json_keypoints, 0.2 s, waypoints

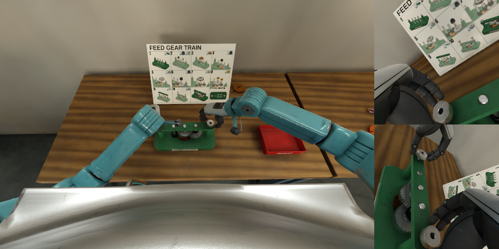R 414 -104 142, 0 0 -100, 58 82 0, 40, tips 14 18 124, 24 73 125, 6 73 125. L 413 116 142, 0 0 -100, -97 -26 0, 40, tips 16 -17 125, 24 -73 125, 6 -72 125. Base. Camera 87 -1 697, 50 -1 -87, -1 -100 0
{"right": {"points": [414.7, -103.8, 262.2, 397.1, -128.6, 142.3, 431.8, -79.6, 142.1], "thumb": [13.6, 17.7, 124.5], "index": [24.0, 72.7, 125.3], "middle": [6.4, 72.8, 125.4]}, "left": {"points": [413.1, 115.8, 262.1, 384.3, 108.0, 142.0, 442.6, 123.8, 142.2], "thumb": [16.5, -17.1, 124.6], "index": [24.1, -72.6, 124.9], "middle": [6.3, -72.4, 125.1]}, "base": [0.0, 0.0, 0.000]}

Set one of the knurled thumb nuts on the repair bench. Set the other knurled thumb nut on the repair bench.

{"right": {"points": [412.9, -104.9, 263.2, 396.0, -128.7, 143.3, 429.3, -81.5, 143.1], "thumb": [14.8, 20.2, 124.5], "index": [24.5, 72.1, 125.2], "middle": [5.6, 72.4, 125.4]}, "left": {"points": [411.7, 115.5, 262.7, 384.6, 108.3, 142.6, 439.6, 123.3, 142.8], "thumb": [16.0, -20.7, 124.6], "middle": [6.3, -73.1, 125.1]}, "base": [-0.3, 0.0, 0.000]}
